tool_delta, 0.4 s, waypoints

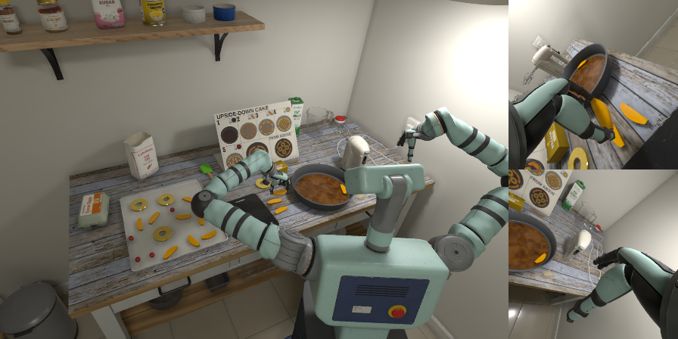R 574 623 913, 0 100 -1, 3 1 100, 81, tips 13 -10 103, 18 89 104, 3 90 105. L 138 867 949, 0 100 0, -94 0 -35, 40, tips 13 -3 105, 13 -74 105, 5 -38 53. Base. Camera 964, 2 62 78, 100 -4 0

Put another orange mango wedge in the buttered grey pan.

R500498499500500500500 L500501500500500500485t500493500i500507500m500500501 B520423476
